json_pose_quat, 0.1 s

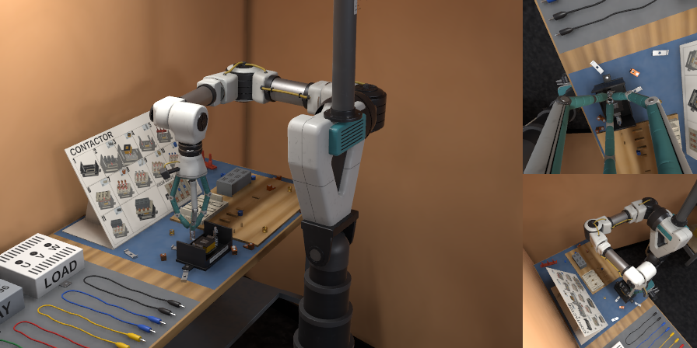R 327 152 939, -1 1 -100, 75 -66 -1, 10, tips 0 -11 199, 10 5 200, -10 6 199. Base. Camera -804 1457 1886, 52 -74 -42, -81 -58 2
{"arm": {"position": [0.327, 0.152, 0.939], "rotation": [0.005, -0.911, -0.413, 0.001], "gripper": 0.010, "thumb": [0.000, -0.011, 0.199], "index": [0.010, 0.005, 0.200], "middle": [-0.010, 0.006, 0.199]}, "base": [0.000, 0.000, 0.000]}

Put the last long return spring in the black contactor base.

{"arm": {"position": [0.325, 0.150, 0.930], "rotation": [0.006, -0.843, -0.538, 0.002], "gripper": 0.000, "thumb": [0.000, -0.006, 0.197], "index": [0.002, 0.002, 0.197], "middle": [-0.001, 0.000, 0.196]}}
